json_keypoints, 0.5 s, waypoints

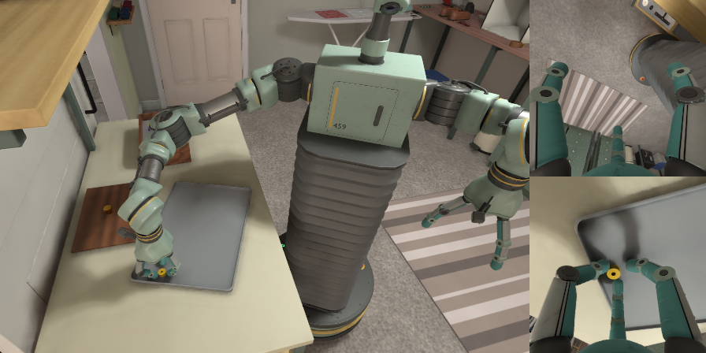R 532 -419 20, 0 0 -100, -85 53 0, 28, tips 0 -22 146, 19 11 147, -19 11 147. L 363 269 240, 0 0 -100, 0 -100 0, 142, tips 0 82 147, 71 -41 147, -71 -41 147. Base. Camera 902 -45 764, -72 -20 -66, -28 96 3
{"right": {"points": [532.4, -419.3, 140.2, 552.6, -432.4, 20.1, 511.7, -406.5, 20.2], "thumb": [0.0, -22.1, 146.4], "index": [19.2, 11.1, 146.8], "middle": [-19.3, 11.3, 146.5]}, "left": {"points": [363.6, 269.2, 360.0, 363.4, 188.0, 240.1, 363.4, 350.1, 240.0], "thumb": [0.0, 82.0, 146.6], "index": [71.1, -41.0, 146.5], "middle": [-71.1, -41.0, 146.5]}, "base": [0.0, 0.0, 0.000]}

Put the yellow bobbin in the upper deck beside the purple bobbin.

{"right": {"points": [532.6, -419.2, 140.3, 547.6, -428.9, 20.2, 517.3, -409.7, 20.3], "thumb": [0.0, -15.1, 146.5], "index": [12.8, 7.3, 146.9], "middle": [-14.3, 7.7, 146.6]}, "left": {"points": [363.4, 269.0, 360.2, 363.2, 187.9, 240.2, 363.2, 350.0, 240.2]}, "base": [-0.1, 0.1, 0.000]}
